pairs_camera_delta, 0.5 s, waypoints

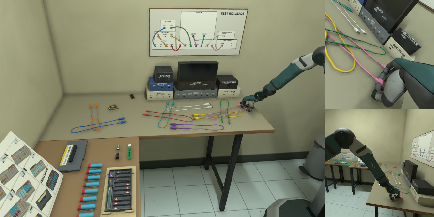R 574 12 1603, -8 86 51, -48 -48 73, 5, tips 18 32 105, 18 60 107, 6 43 71. Base. Camera 1633, 2 -86 -51

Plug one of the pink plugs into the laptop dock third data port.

position x=+0 y=+0 z=+0 rotation rx=+1.0 ry=-0.9 rz=-1.8 grip=-4 thumb thumb_x=+0 thumb_y=+3 thumb_z=-1 index index_x=+1 index_y=-4 index_z=-1 middle middle_x=+0 middle_y=+0 middle_z=-6 | base forward=+0 left=+0 turn_left=+0.0
